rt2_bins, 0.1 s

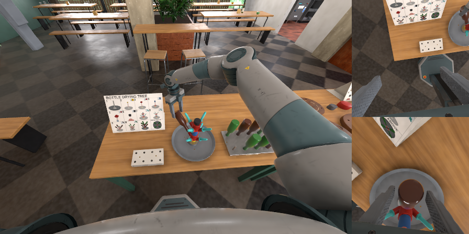R 673 -54 206, -12 -11 -99, 70 -72 0, 68. L 448 359 723, 0 0 -100, 0 -100 0, 128. Base. Camera 133 -3 818, 64 -5 -77, -7 -100 0

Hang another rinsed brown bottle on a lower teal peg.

0 128 124 143 130 127 129 120 128 128 128 128 128 128 0 128 128 128
